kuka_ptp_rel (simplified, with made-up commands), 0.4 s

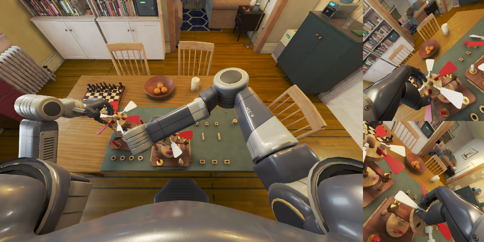R joints -17 84 -102 96 49 -102 114, 361 103 267, 4 -13 -99, 100 -4 5, 1, tips 16 38 124, 25 53 126, 7 53 125, -10 43 56, -22 42 51. L joints 89 47 -66 117 56 -88 -2, 413 343 318, 0 0 -100, -99 17 0, 36, tips 15 -21 125, 24 -72 126, 6 -72 125, -10 -40 66, -21 -39 60. Torso joints 686. Base. Head 0 58. Camera 102 3 782, 53 0 -85, 0 -100 0

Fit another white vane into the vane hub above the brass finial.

R: PTP_REL {A1 -0.76, A2 -0.15, A3 -0.07, A4 -1.08, A5 0.34, A6 -0.38, A7 -0.66}
R: GRIP(0.0)
L: GRIP(36.1)
